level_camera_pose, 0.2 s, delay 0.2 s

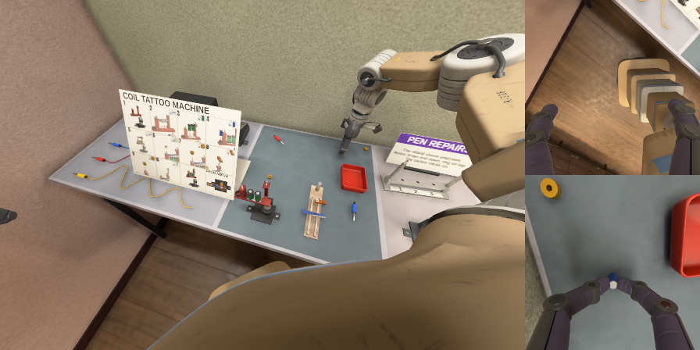R 321 510 502, 0 100 0, -40 0 -92, 4, tips 0 -10 145, 0 11 146. L -377 190 53, 0 100 0, 92 0 38, 126, tips 0 75 146, 0 -74 147. Base. Camera 1356, 0 81 59, 100 0 0
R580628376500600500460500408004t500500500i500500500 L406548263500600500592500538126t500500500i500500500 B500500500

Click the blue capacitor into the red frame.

R580618376500600500460500408000t500528483i500460472
